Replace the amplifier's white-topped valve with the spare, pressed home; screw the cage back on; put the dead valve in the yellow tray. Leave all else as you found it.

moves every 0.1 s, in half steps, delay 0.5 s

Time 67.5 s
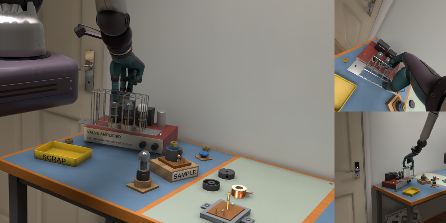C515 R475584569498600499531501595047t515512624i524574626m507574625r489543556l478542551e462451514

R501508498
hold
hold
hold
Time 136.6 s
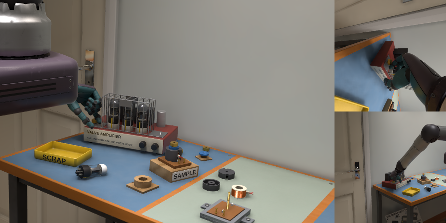C515 R454605587561576480532500595019t515523624i514570625m507543574r490540566l478539560e371508518

R521498515i499512502
R532498499i498514502
R539498487i497517503
R546498472i497519503
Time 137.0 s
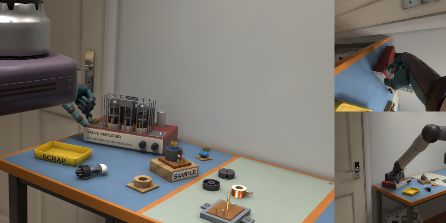C515 R449605592561577480531500595014t515523624i517560623m507544574r490540566l478539560e372508519

R545500461i496513502
R525500459i498502500
R506498466i500496500
R493498473i501491499
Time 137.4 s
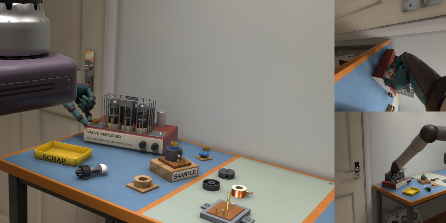C515 R449605595561577481530500595014t515523624i518562623m507544574r490540566l478539560e373508520

R484498485i502491499
R476498497i502490499
R468500509i502491499
R463500525i502492500
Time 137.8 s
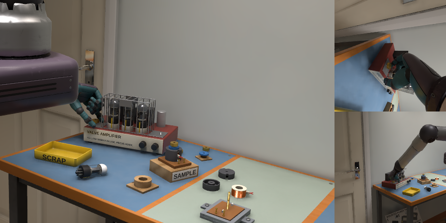C515 R456605589561577480531500595023t515523624i513580626m507544574r490540566l478539560e373508520

R467502534
R478502537i501502501
R496502534i500507501
R510498530i499510502
